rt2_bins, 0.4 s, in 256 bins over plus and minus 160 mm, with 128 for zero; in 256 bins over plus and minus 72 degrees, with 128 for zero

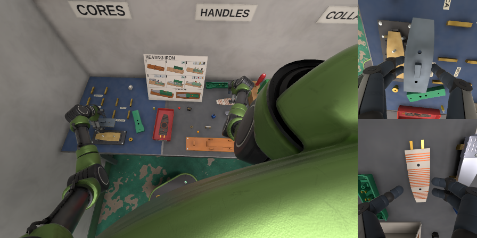R 463 -648 48, -1 1 -100, -91 43 1, 52, tips 0 -35 133, 12 34 134, -12 35 133. L 669 188 95, -1 1 -100, 86 -51 -2, 50, tips 0 35 145, 12 -32 146, -12 -33 146. Base. Head -28 63. Camera 92 -33 944, 39 -21 -89, -48 -88 0

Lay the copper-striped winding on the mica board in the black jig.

0 127 128 128 128 128 128 148 128 128 128 128 128 128 128 128 128 128 128 128 128 128 128 182 128 128 128 128 128 128 128 128 128 128 128 128 128 128
